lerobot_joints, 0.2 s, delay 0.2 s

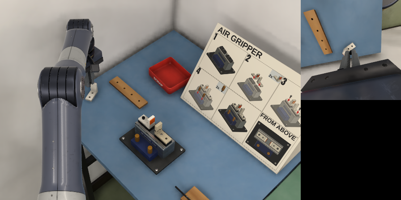R joints -36 61 42 -1 78 -46, 568 361 891, -1 -2 -100, -99 15 1, 9. Torso joints 462. Base. Camera -84 -328 1915, 53 35 -77, 56 -83 1
{"j1.pos": -35.6, "j2.pos": 61.0, "j3.pos": 41.9, "j4.pos": -0.6, "j5.pos": 78.1, "j6.pos": -45.6, "grip.pos": 8, "t1.pos": 461.9, "forward.pos": 0.0, "left.pos": 0.0, "turn_left.pos": 0.0}

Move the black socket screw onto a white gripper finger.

{"j1.pos": -35.8, "j2.pos": 62.7, "j3.pos": 41.3, "j4.pos": -0.1, "j5.pos": 76.6, "j6.pos": -43.6, "grip.pos": 0, "t1.pos": 462.0, "forward.pos": 0.0, "left.pos": 0.0, "turn_left.pos": 0.0}
